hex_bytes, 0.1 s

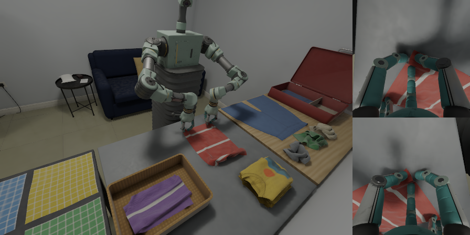R 118 676 754, 0 100 -1, 52 1 85, 20, tips 0 -18 147, 15 9 147, -17 9 146. L 296 677 851, 0 100 0, 100 0 -2, 19, tips 0 17 146, 14 -8 146, -17 -9 146. Base. Camera 1492, 5 61 79, 100 -8 0

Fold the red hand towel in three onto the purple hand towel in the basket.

7FC80C7FF800800800EB28008188017ED7FA80080C7F7800800800800800800800E978007EE7FF80080080080C8077FF800800800
